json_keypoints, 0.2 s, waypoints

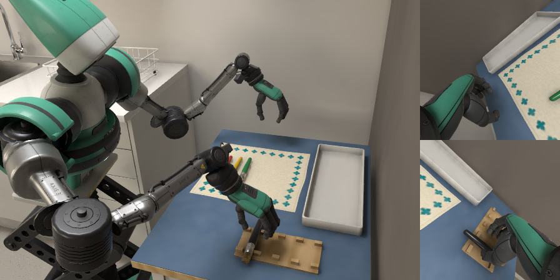R 543 -115 49, 0 1 -100, 100 -5 0, 39, tips 15 20 124, 21 74 125, 4 74 126, -13 74 121, -28 76 109. L 553 377 111, -1 0 -100, -98 18 1, 44, tips 15 -18 124, 21 -76 125, 4 -76 125, -12 -77 122, -28 -79 109. Base. Camera 605 -842 705, -19 85 -49, 98 19 -6
{"right": {"points": [543.3, -115.8, 169.1, 513.6, -113.6, 49.2, 572.5, -116.8, 49.1], "thumb": [15.0, 19.8, 124.0], "index": [20.9, 74.0, 125.2], "middle": [4.0, 73.5, 125.5], "ring": [-12.7, 73.7, 121.4], "little": [-27.5, 75.8, 109.0]}, "left": {"points": [553.3, 376.6, 231.0, 521.3, 382.5, 111.2, 583.9, 371.2, 110.8], "thumb": [15.2, -17.8, 124.1], "index": [21.0, -76.3, 125.4], "middle": [4.1, -76.3, 125.3], "ring": [-12.4, -77.0, 121.7], "little": [-27.6, -79.3, 109.3]}, "base": [0.0, 0.0, 0.000]}

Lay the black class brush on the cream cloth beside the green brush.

{"right": {"points": [543.6, -115.8, 153.7, 518.0, -113.8, 33.8, 568.5, -116.6, 33.6], "thumb": [15.0, 24.0, 124.0], "index": [20.9, 70.7, 125.2], "middle": [4.0, 69.4, 125.5], "ring": [-12.7, 69.5, 121.4], "little": [-27.5, 70.9, 109.0]}, "left": {"points": [553.4, 376.8, 230.7, 521.2, 382.7, 111.0, 584.0, 371.4, 110.5], "thumb": [14.8, -17.0, 124.2], "index": [20.9, -76.1, 125.4], "middle": [4.1, -76.1, 124.8], "ring": [-12.4, -77.2, 121.6], "little": [-27.5, -79.2, 109.3]}}
